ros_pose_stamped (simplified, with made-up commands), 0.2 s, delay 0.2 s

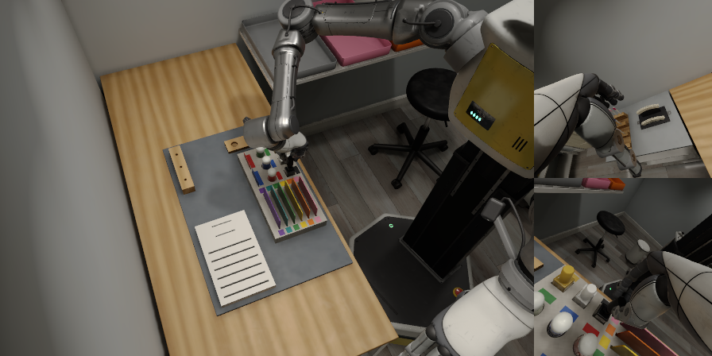R 390 -395 121, -3 1 -100, -99 11 3, 11, tips 16 34 134, 26 62 135, 7 62 135, -11 47 60. L 648 223 557, 0 0 -100, -100 0 0, 104, tips 9 10 133, 25 -112 135, 7 -113 135, -11 -113 131. Base. Camera 920 198 1156, -34 -46 -82, -81 59 0
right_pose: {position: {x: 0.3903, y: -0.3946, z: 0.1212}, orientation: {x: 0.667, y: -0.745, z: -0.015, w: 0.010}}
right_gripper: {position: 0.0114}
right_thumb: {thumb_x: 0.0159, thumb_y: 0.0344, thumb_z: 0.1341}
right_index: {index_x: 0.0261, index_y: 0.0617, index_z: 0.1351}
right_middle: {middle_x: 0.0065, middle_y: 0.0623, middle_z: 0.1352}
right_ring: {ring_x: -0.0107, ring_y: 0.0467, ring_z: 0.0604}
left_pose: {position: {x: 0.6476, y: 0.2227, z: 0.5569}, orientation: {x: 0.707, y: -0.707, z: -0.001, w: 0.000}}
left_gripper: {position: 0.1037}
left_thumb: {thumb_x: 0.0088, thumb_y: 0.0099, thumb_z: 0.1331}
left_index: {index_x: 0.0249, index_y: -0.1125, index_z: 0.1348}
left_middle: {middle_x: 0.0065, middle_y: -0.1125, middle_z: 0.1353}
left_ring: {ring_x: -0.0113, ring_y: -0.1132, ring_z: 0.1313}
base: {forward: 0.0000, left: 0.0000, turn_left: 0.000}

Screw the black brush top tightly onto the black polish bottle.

right_pose: {position: {x: 0.3895, y: -0.3942, z: 0.1014}, orientation: {x: 0.667, y: -0.745, z: -0.015, w: 0.010}}
right_gripper: {position: 0.0000}
right_thumb: {thumb_x: 0.0150, thumb_y: 0.0459, thumb_z: 0.1309}
right_index: {index_x: 0.0250, index_y: 0.0568, index_z: 0.1334}
right_middle: {middle_x: 0.0068, middle_y: 0.0564, middle_z: 0.1330}
right_ring: {ring_x: -0.0107, ring_y: 0.0468, ring_z: 0.0604}
left_pose: {position: {x: 0.6476, y: 0.2226, z: 0.5569}, orientation: {x: 0.707, y: -0.707, z: -0.001, w: 0.001}}
base: {forward: 0.0000, left: 0.0001, turn_left: 0.000}
